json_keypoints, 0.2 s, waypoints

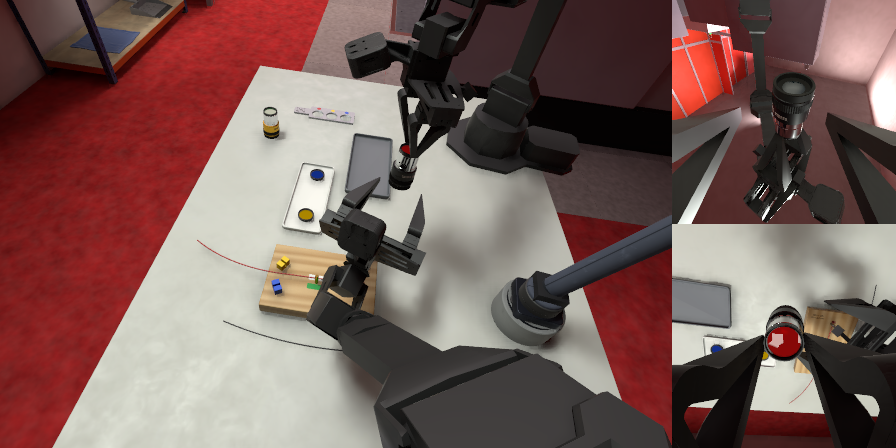R 255 -87 225, 2 6 -100, -35 94 5, 30. L 256 -43 167, -20 -94 29, 98 -21 0, 66. Camera 270 367 552, 11 -64 -76, -96 -27 9
{"right": {"points": [252.0, -93.8, 344.4, 263.7, -110.2, 223.5, 246.3, -63.2, 225.8]}, "left": {"points": [280.1, 69.4, 132.6, 298.0, -51.9, 167.2, 214.0, -33.8, 167.6]}}

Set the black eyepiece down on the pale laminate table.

{"right": {"points": [274.2, -109.1, 342.7, 286.0, -122.5, 221.8, 268.9, -79.5, 224.3]}, "left": {"points": [290.2, 99.8, 133.7, 308.3, -21.0, 170.1, 224.4, -3.3, 169.6]}}
